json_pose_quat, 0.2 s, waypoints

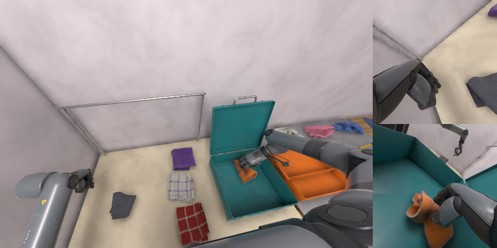R 403 -428 44, 0 12 -99, 0 99 12, 15, tips 17 32 123, 25 63 124, 6 64 125, -14 59 121. L 406 393 142, -20 0 -98, -98 -1 20, 0, tips 23 -44 81, 24 -48 124, 6 -44 75, -13 -40 67. Base. Head -10 45. Camera 130 -14 757, 70 -12 -71, -17 -98 0
{"right": {"position": [0.403, -0.428, 0.044], "rotation": [0.000, -0.002, 0.998, 0.059], "gripper": 0.015, "thumb": [0.017, 0.032, 0.123], "index": [0.025, 0.063, 0.124], "middle": [0.006, 0.064, 0.125], "ring": [-0.014, 0.059, 0.121]}, "left": {"position": [0.406, 0.393, 0.142], "rotation": [0.072, 0.707, -0.700, -0.073], "gripper": 0.000, "thumb": [0.023, -0.044, 0.081], "index": [0.024, -0.048, 0.124], "middle": [0.006, -0.044, 0.075], "ring": [-0.013, -0.040, 0.067]}, "base": [0.000, 0.000, 0.000], "head": [-0.174, 0.786]}

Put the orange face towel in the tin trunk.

{"right": {"position": [0.403, -0.436, 0.037], "rotation": [0.000, -0.002, 0.999, 0.032], "gripper": 0.000, "thumb": [0.019, 0.049, 0.118], "index": [0.024, 0.052, 0.121], "middle": [0.006, 0.058, 0.122], "ring": [-0.014, 0.057, 0.121]}, "left": {"position": [0.407, 0.393, 0.142], "index": [0.023, -0.048, 0.125], "ring": [-0.013, -0.041, 0.067]}}
